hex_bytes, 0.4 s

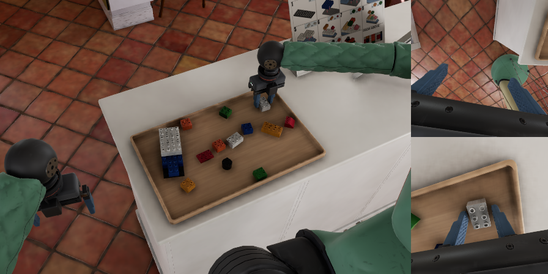R 210 1006 913, 0 100 0, 92 0 38, 43. L -309 803 387, 0 100 0, 97 0 26, 110. Base. Camera 1033, 1 80 60, 100 -1 0

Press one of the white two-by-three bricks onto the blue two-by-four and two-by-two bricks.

7FE7F780880E8027FFD06800800800800800800000800800800
